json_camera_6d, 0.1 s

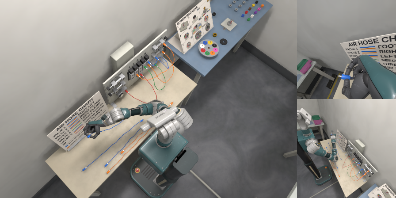R -358 231 1376, -40 91 3, -86 -39 34, 1, tips 15 35 106, 20 56 107, 6 45 63, -11 43 56, -22 42 51. Base. Camera 1702, 4 -39 -92
{"arm": {"position": [-0.358, 0.231, 1.376], "rotation": [-0.318, -0.112, -0.941, -0.858, -0.389, 0.336], "gripper": 0.001, "thumb": [0.015, 0.035, 0.106], "index": [0.020, 0.056, 0.107], "middle": [0.006, 0.045, 0.063], "ring": [-0.011, 0.043, 0.056], "little": [-0.022, 0.042, 0.051]}, "base": [0.000, 0.000, 0.000]}

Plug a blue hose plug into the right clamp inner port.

{"arm": {"position": [-0.340, 0.195, 1.336], "rotation": [-0.309, -0.196, -0.930, -0.874, -0.327, 0.360], "gripper": 0.000, "thumb": [0.015, 0.045, 0.100], "index": [0.021, 0.044, 0.100], "middle": [0.006, 0.045, 0.063], "ring": [-0.011, 0.043, 0.056], "little": [-0.021, 0.041, 0.051]}, "base": [0.000, 0.000, 0.000]}
